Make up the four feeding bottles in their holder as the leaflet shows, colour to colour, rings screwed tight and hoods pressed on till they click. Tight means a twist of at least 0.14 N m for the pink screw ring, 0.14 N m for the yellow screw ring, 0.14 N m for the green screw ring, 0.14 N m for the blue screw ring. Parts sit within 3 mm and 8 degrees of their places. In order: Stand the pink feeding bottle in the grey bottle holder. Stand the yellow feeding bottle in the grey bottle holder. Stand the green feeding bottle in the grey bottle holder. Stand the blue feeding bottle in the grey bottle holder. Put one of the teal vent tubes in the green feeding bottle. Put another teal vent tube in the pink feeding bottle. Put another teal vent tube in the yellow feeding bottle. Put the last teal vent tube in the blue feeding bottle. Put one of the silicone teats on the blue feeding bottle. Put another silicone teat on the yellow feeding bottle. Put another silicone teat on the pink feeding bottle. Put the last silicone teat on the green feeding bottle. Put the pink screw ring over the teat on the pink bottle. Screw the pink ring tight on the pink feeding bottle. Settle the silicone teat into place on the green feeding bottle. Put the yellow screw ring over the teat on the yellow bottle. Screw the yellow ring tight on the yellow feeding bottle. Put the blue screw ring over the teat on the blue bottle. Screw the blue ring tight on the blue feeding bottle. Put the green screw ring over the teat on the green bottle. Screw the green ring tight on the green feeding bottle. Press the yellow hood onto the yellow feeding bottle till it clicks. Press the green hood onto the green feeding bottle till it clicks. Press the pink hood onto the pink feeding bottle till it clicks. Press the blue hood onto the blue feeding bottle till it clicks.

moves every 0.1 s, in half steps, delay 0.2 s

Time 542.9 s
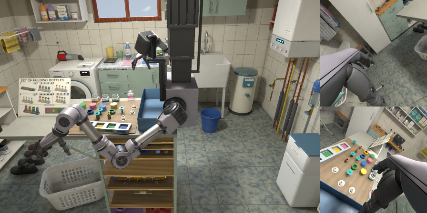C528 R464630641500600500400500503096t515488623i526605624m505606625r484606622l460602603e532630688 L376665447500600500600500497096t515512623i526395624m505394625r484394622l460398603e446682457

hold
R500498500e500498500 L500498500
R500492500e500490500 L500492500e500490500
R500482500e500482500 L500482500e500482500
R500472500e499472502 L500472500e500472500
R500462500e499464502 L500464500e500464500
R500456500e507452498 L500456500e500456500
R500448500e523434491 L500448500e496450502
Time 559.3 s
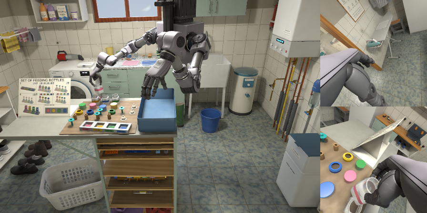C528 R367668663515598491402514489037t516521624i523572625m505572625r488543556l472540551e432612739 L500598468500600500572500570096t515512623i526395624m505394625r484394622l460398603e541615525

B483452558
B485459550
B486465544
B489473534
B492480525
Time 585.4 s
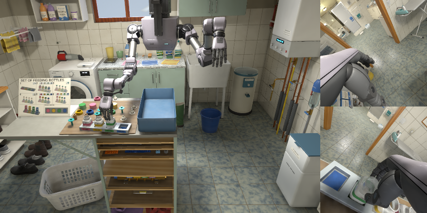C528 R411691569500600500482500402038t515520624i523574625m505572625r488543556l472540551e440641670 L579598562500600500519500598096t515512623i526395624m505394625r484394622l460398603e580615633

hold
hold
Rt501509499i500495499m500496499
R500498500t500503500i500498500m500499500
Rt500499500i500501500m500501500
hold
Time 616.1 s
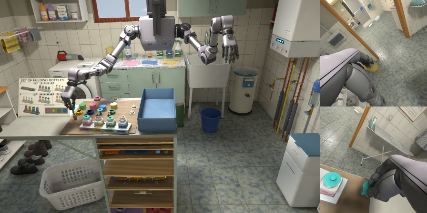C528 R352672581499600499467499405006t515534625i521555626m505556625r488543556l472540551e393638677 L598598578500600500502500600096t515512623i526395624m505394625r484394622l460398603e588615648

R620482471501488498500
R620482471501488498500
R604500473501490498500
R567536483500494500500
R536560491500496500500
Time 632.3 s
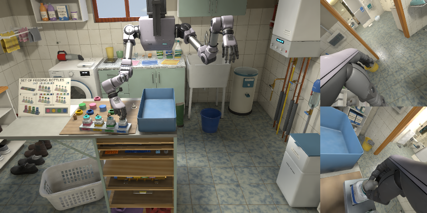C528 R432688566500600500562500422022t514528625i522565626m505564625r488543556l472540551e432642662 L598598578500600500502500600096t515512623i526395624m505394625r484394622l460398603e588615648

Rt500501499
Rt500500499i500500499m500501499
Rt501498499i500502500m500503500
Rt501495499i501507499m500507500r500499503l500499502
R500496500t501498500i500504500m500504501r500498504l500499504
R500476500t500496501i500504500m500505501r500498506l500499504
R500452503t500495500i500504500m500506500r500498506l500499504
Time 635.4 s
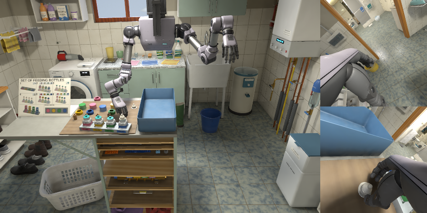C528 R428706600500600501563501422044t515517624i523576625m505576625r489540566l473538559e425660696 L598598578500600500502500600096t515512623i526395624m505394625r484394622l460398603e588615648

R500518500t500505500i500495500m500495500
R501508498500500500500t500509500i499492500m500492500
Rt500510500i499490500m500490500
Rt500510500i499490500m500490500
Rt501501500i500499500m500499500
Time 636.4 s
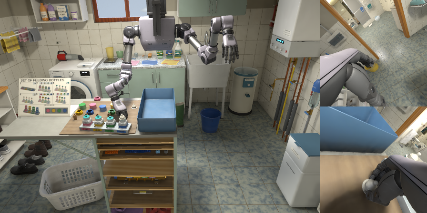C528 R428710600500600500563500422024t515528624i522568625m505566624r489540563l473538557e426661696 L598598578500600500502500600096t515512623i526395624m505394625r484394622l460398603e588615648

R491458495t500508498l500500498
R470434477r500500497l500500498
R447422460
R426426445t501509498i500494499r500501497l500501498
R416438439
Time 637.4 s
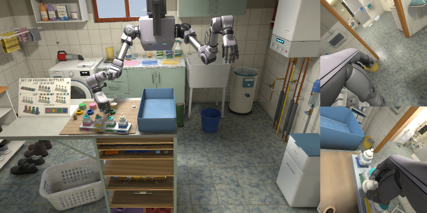C528 R397681577500600500563500422022t514529624i522566625m505564625r488542556l472540551e406643672 L598598578500600500502500600096t515512623i526395624m505394625r484394622l460398603e588615648

R465518476
R490526494
hold
hold
hold
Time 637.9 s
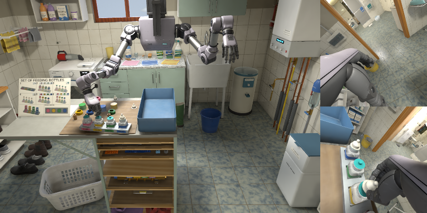C528 R390683573500600500563500422021t514529624i522566625m505564625r488542556l472540551e404634664 L598598578500600500502500600096t515512623i526395624m505394625r484394622l460398603e588615648

hold
hold
R501510498
R501520498503500500500
R503524500
R500520500
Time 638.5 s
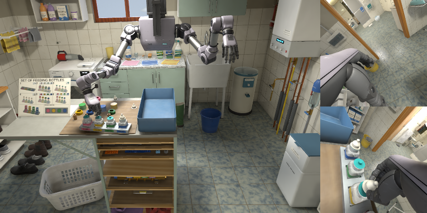C528 R390684573500600500563500422021t515529624i522566625m505564625r488542556l472540551e405634663 L598598578500600500502500600096t515512623i526395624m505394625r484394622l460398603e588615648

R500512500
hold
hold
hold
R500502500t501507498i500496499m500497499r500501500
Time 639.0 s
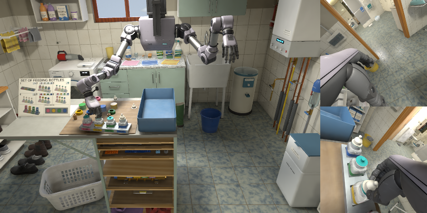C528 R391688573500600501563501422021t515529624i522566625m505564625r488542556l472540551e406634662 L598598578500600500502500600096t515512623i526395624m505394625r484394622l460398603e588615648

Rt500502500i500499500m500499500
R500502500t500499500i500501500m500501500r500499500
Rr500499500
Rt500499500i500501500m500501500
Rt500499500i500501500m500502500
Rt500497500i500503500m500504500
R500498500t500499500i500501500m500503500
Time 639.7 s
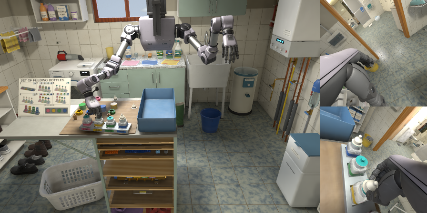C528 R390688572500600501563501422025t514526624i522568625m505566624r488542556l472540551e406634662 L598598578500600500502500600096t515512623i526395624m505394625r484394622l460398603e588615648

R500478500t500496500i500504500m500507500r500500502l500499501
R502458504t500493500i501507500m500510500r500499505l500499504
R519452527m500507500r500498506l500498506
R541464556m500504501r500499506
R560494583t501498501r500500505l500499504
R568516595r500500503l500500503
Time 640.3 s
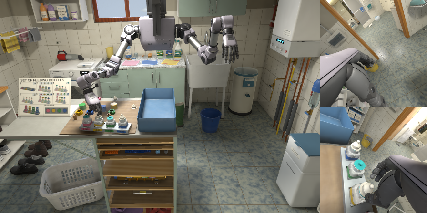C528 R393680576500600500563501422042t514519624i523575625m505576624r489540562l473538556e404640670 L598598577500600500502500600096t515512623i526395624m505394625r484394622l460398603e588615648

R575530603r500500502
R575532601500500497500
R575532601
R575532601
R576530599500500500500
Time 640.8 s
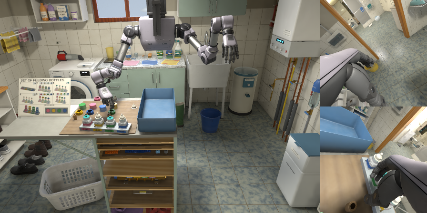C528 R411685601499600500562500422044t515518625i523576625m505577625r489540566l473538559e406655699 L598598578500600500502500600096t515512623i526395624m505394625r484394622l460398603e588615648

R575530601
R575530601
R575530601
R571528595
R567528591
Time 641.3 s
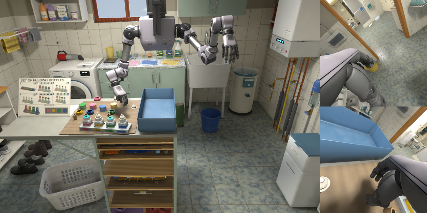C528 R430692627499600499562500422044t515518625i523576625m505577625r489540566l473538559e422663725 L598598578500600500502500600096t515512623i526395624m505394625r484394622l460398603e588615648

R548530564
R528532537
R511520515
R503508505
hold
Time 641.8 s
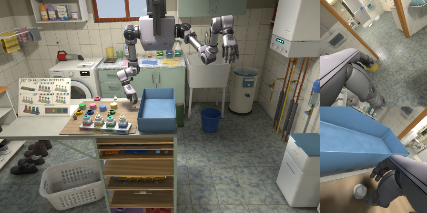C528 R443700645500600500562500422044t515518625i523576625m505577625r489540566l473538559e440662740 L598598578500600500502500600096t515512623i526395624m505394625r484394622l460398603e588615648

hold
R500510500
R498522499
R500532500
R500534500
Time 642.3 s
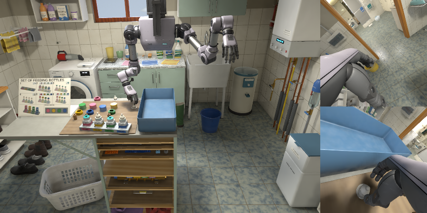C528 R443702645500600500562500422044t515518625i523576625m505577625r489540566l473538559e440662740 L598598578500600500502500600096t515512623i526395624m505394625r484394622l460398603e588615648

R499532502501500498500
R499528502t500503500i500499501m500498500
R500516500t500506500i500496501m500495500
R500508500t500509500i499492500m500491500
Rt500511500i499490500m500490500
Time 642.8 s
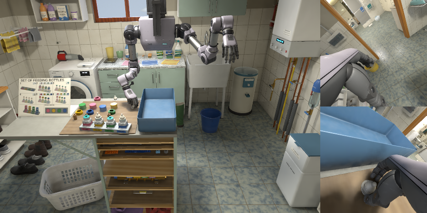C528 R443709645500600501562500422042t515519625i523576626m505576625r489540566l473538559e439662741 L598598578500600500502500600096t515512623i526395624m505394625r484394622l460398603e588615648

R500500500t500505500m500490500
Rt500500499i499494500m500500499
Rt500506498i500498499m500498498
Rt501512497i500497499m500497498r500500498l500500498
Rm500496499r500500497
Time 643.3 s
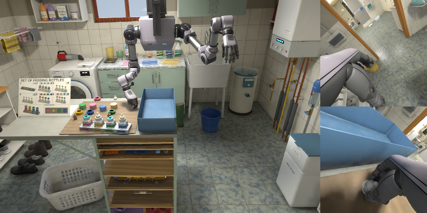C528 R443710645500600500562500422027t515524625i522566626m505568625r489540566l473538559e439662741 L598598578500600500502500600096t515512623i526395624m505394625r484394622l460398603e588615648

R498498499t501506499i500497499m500498500l500500497
R491486492500502500500i500495499r500500497
R482472482500508500500t501507498i500495498m500497499r500500497l500500498
R456464459500516500500l500500498
R434466438500524500500t501508498i500494498m500497499r500500497l500500498
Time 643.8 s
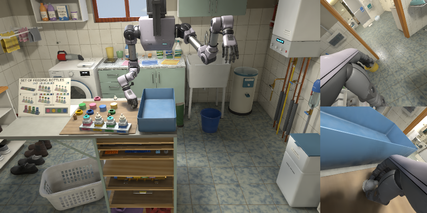C528 R442708644500600501561500421024t515528624i522567626m505566625r489540562l473538556e437663740 L598598578500600500502500600096t515512623i526395624m505394625r484394622l460398603e588615648

R416466423499530502500l500501498
R416466420500532500500t501508498m500497499r500501497l500501498
R416466423500532500500t501510498m500496499l500501498
R413464420499532502500t501511498i499494499r500501498l500501498
R414464422499532502500r500501499
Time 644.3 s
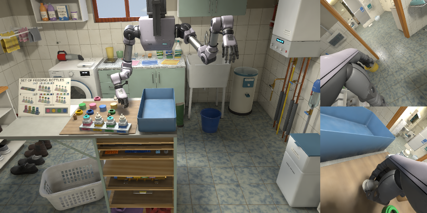C528 R424699627501600501541501409023t515529624i522566625m505565625r488541558l473539553e417662725 L598598578500600500502500600096t515512623i526395624m505394625r484394622l460398603e588615648

R416464423499532502500r500501499l500501499
R416466423499532502500i499493498m500496498r500501499
R416466423499532502500
R416466423499532502500
R416464420499532502500
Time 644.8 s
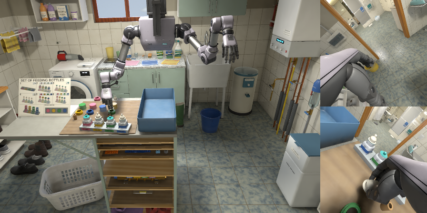C528 R401690606501600501513500401021t515530624i522566625m505565624r488542556l472540551e405656706 L598598578500600500502500600096t515512623i526395624m505394625r484394622l460398603e588615648

R416464420499532502500
R417466421499532502500
R417472424499530502500
R425482431500528503500
R448506450500520503500
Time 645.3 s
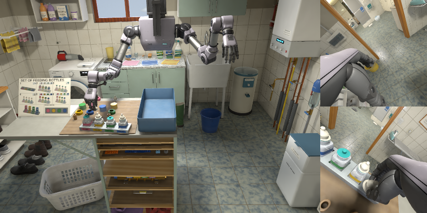C528 R378681585501600500484500401021t515530624i522566625m505565624r488543556l472540551e401647684 L598598578500600500502500600096t515512623i526395624m505394625r484394622l460398603e588615648

R475526474499510502500
R495528493
R501514498
hold
hold
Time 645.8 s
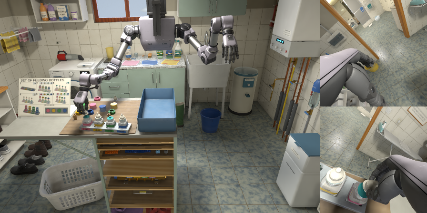C528 R369683576501600500472500404020t515530624i522566625m505565624r488543556l472540551e403643675 L598598578500600500502500600096t515512623i526395624m505394625r484394622l460398603e588615648

hold
hold
R502510501500500503500
R503518503
R503524503
R500522500
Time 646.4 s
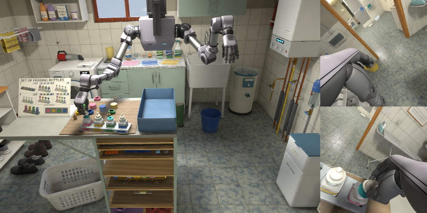C528 R369684576499600500472500404020t515530624i522566625m505565624r488543556l472540551e404644676 L598598578500600500502500600096t515512623i526395624m505394625r484394622l460398603e588615648

R500514500
hold
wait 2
R501502498t501505499i500497500m500498500
Rt500499500i500499500m500499500
R500502500i500501500m500501500
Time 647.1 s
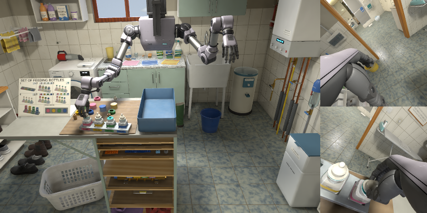C528 R369688577499600500472499404020t515530624i522566625m505565624r488543556l472540551e405644676 L598598578500600500502500600096t515512623i526395624m505394625r484394622l460398603e588615648

hold
Rt500500499i500501500m500502500
Rt500499500i500501500
Rt500495500i500505500m500505500
R500498500t500496500i500503500m500502500r500499503l500499502
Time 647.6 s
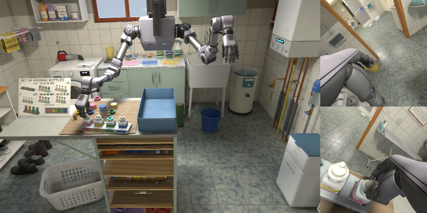C528 R369688576499600500472499404025t515528624i522567625m505567624r488543556l472540551e405644676 L598598578500600500502500600096t515512623i526395624m505394625r484394622l460398603e588615648

R500486500t500495500i500505500m500505500r500499504l500499503
R500472500t500493500i501506500m500507501r500499505l500498505
R498456499r500499505l500499505
R500450500i500503500r500499505l500499504
R500452500r500499504l500500503
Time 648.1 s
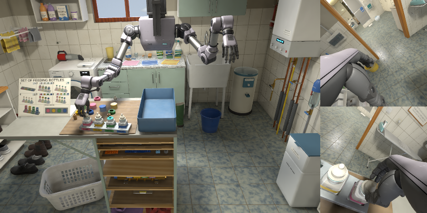C528 R369683576499600500472499404042t515519624i523576625m505575625r489541561l473538556e404644676 L598598578500600500502500600096t515512623i526395624m505394625r484394622l460398603e588615648

R500466500r500499503
R500482500l500500501
R500494500r500500501
hold
hold
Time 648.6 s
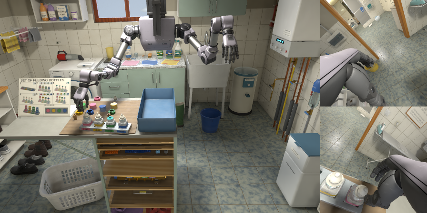C528 R369675576499600500472499404044t514517624i523576625m505576625r489540566l473538559e402643675 L598598578500600500502500600096t515512623i526395624m505394625r484394622l460398603e588615648

B500501499
B502506492
B505516480
B509527464
B512538451
B515546440
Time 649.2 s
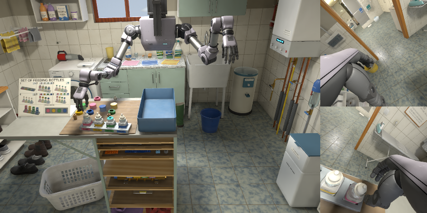C528 R368675580499600500468499405044t514517624i523576625m505576625r489540566l473538559e405643678 L597598572500600500506500600096t515512623i526395624m505394625r484394622l460398603e589615641

B518553432
B520557426
B521558423
B520555426
B518552431
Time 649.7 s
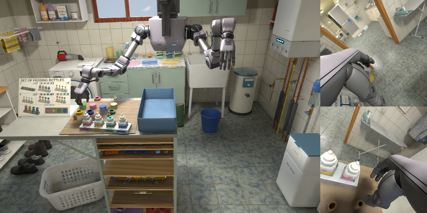C528 R362675603499600500447499415044t515517624i523576625m505576625r489540566l473538559e422643691 L583598542500600500529500596096t515512623i526395624m505394625r484394622l460398603e591615609

B516546440
B513538451
B509528464
B505516478
hold
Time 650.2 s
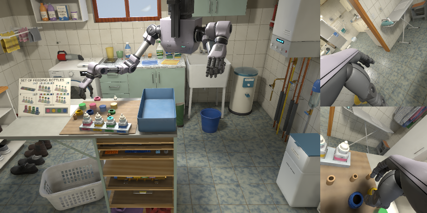C528 R361675626499600500429499430044t515517624i523576625m505576625r489540566l473538559e438643697 L562598516500600500551500586096t515512623i526395624m505394625r484394622l460398603e587615583

hold
hold
hold
hold
R511506518
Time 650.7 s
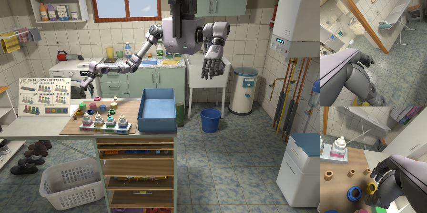C528 R361675628499600500428499431044t515517624i523576625m505576625r489540566l473538559e438643698 L560598515500600500552500586096t515512623i526395624m505394625r484394622l460398603e586615581

R523516541500502500500
R540528571
R551534588500504500500
R559540603
R562542609500504497500
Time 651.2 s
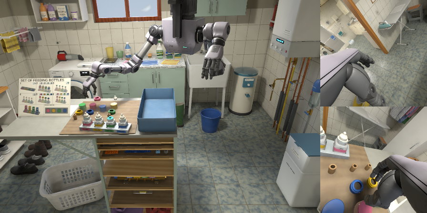C528 R367679638499600500427499431044t515517624i523576625m505576625r489540566l473538559e442648715 L560598515500600500552500586096t515512623i526395624m505394625r484394622l460398603e586615581

R561540607500504497500
R561540607498504499500
R562542609498504499500
R562542609500504497500
R561542607500504497500
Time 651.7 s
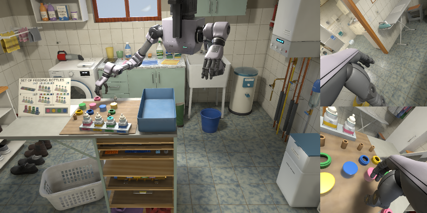C528 R383690666499600500424499435044t515517624i523576625m505576625r489540566l473538559e446640756 L560598515500600500552500586096t515512623i526395624m505394625r484394622l460398603e586615581

R556538595498504499500
R542538568
R524536539
R510524516
R502510507501500498500
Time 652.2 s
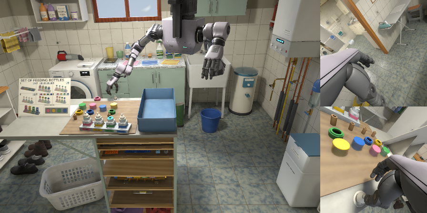C528 R396700689499600499422499437044t515517624i523576625m505576625r489540566l473538559e448623776 L560598515500600500552500586096t515512623i526395624m505394625r484394622l460398603e586615581

hold
hold
hold
hold
R500510500
R500520500
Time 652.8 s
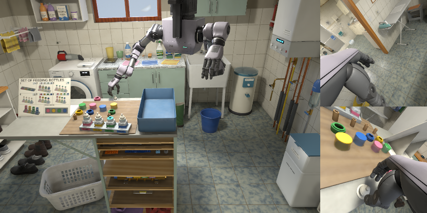C528 R397702691500600500422500437044t515517624i523576625m505576625r489540566l473538559e449624776 L560598515500600500552500586096t515512623i526395624m505394625r484394622l460398603e586615581

R500532500500502500500
R498534499
R498532499
R500526500t500502500i500498500m500498500
R500518500t500505500i500495500m500495500
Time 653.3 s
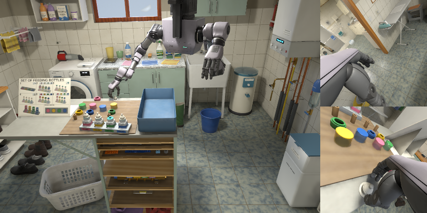C528 R397709691500600500422500438044t515517624i523576625m505576625r489540566l473538559e456634772 L560598515500600500552500586096t515512623i526395624m505394625r484394622l460398603e586615581

Rt500509500i499492500m500492500
Rt500511500i499490500m500490500
Rt500511500i499490500m500490500
Rt501502499i500498499m500498499r500500499
R500502500501500498500t501506498i500498499m500498498r500500497l500500498
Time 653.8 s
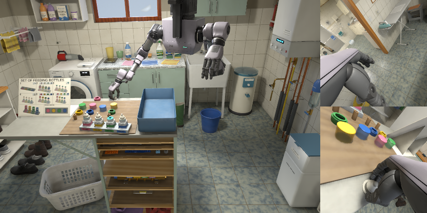C528 R397712691500600500422500438027t514526625i522568626m505567626r489540566l473538559e458636771 L560598515500600500552500586096t515512623i526395624m505394625r484394622l460398603e586615581

Rt502510497i500497499m500498498
R500500500i500496499r500500497l500500497
R500496500t500507499r500500497
R500478497t500506499i500495499m500497499l500500498
R502456486500498500500r500500497l500500498
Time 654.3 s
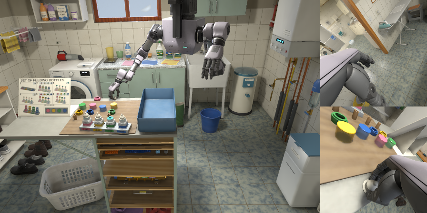C528 R397712691500600500422501438024t515528624i522567625m505567625r489540563l473538556e457636771 L560598515500600500552500586096t515512623i526395624m505394625r484394622l460398603e586615581

R505442454500492500500m500496499l500500498
R511440417500486500500r500501497l500501498
R513452390500482500500t501507498l500501498
R514464375500480500500
R517472370500478500500r500501499l500501498
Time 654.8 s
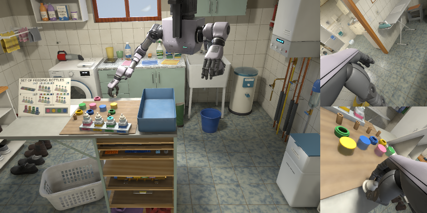C528 R398700679500600500426500432023t515528624i522566625m505566625r488541558l473538553e454640764 L560598515500600500552500586096t515512623i526395624m505394625r484394622l460398603e586615581

R515474371500478500500
R515472371500478500500
R514472373500478500500
R515472371500478500500
R515472371500480500500
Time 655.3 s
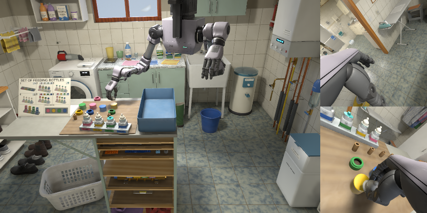C528 R402692645500600500441500419023t515528624i522566625m505566625r488542557l472540551e463659726 L560598515500600500552500586096t515512623i526395624m505394625r484394622l460398603e586615581

R515474371500480500500
R514474373499478502500t500506499i500496499r500501499
R514472370499478502500
R514472373500480500500t500507499i500495499l500501500
R514472373500480500500t500509498m500496499
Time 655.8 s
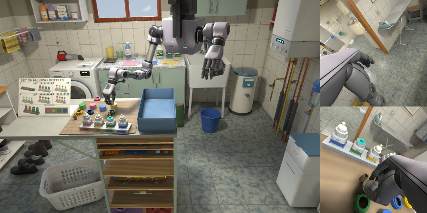C528 R407685608500600500460500408022t515528624i522566625m505565625r488543556l472540551e466656689 L560598515500600500552500586096t515512623i526395624m505394625r484394622l460398603e586615581

R514472373499478502500i500495499
R516476374499478502500t501510498i500494499m500495499
R514484385499482502500
R509508418497488500500
R504530459497494500500
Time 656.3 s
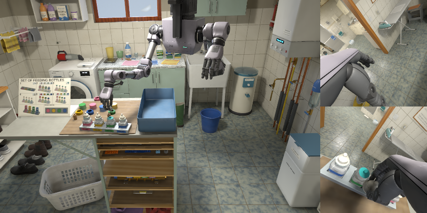C528 R411679578500600501477501403021t514529624i522565625m505565625r488543556l472540551e464637661 L560598515500600500552500586096t515512623i526395624m505394625r484394622l460398603e586615581

R502530488
hold
Rt501508498m500496499
Rt501506498i500496499m500497499
R499502502
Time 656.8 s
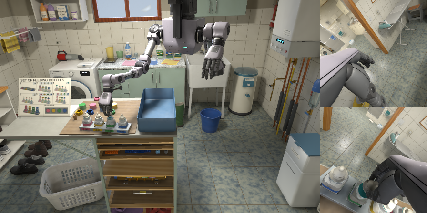C528 R412682569500600500481500402021t514529624i522565625m505565625r488543556l472540551e464633657 L560598515500600500552500586096t515512623i526395624m505394625r484394622l460398603e586615581

hold
R499506502
R499516502
R500524500502500501500
R500524500
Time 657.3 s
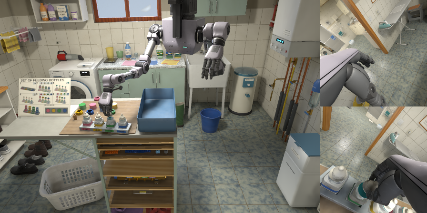C528 R411683569500600500481500402021t514529624i522565625m505565625r488543556l472540551e463633657 L560598515500600500552500586096t515512623i526395624m505394625r484394622l460398603e586615581

R502518501
R503516503t501509498
Rt501510498i500495499m500496499
R498498499t501508499i500496499m500497499
hold
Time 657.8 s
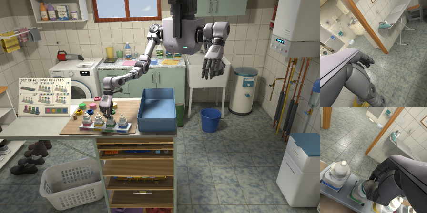C528 R412688569500600500481500402023t514528624i522565625m505565625r488543556l472540551e463633657 L560598515500600500552500586096t515512623i526395624m505394625r484394622l460398603e586615581

hold
R500500500
Rt501506498i500497499m500498499
R500502500t500502500i500499500m500499500
Rt500499500i500501500m500501500
